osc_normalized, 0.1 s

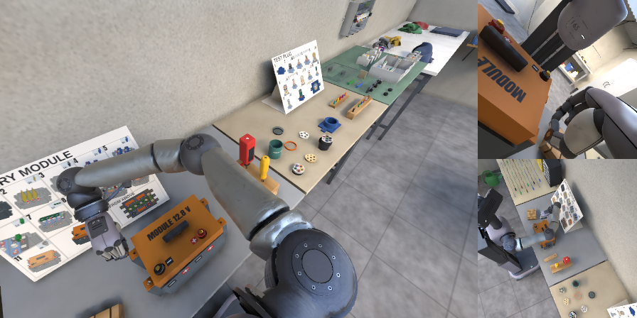R 404 22 140, -23 5 -97, -94 25 24, 0, tips 14 34 90, 16 43 91, 6 37 57, -8 35 51. Base. Head -48 49. Camera 103 -60 644, 44 -49 -75, -75 -66 0

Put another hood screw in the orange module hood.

[0.014, -0.023, 0.083, -0.019, 0.002, -0.069, 1.00, 0.000, 0.000, 0.000, 0.000, 0.000, 0.000, 0.000, 0.000, 0.000, 0.000, 0.000, 0.000, 0.000, 0.000, 0.000, 0.000, 0.000]
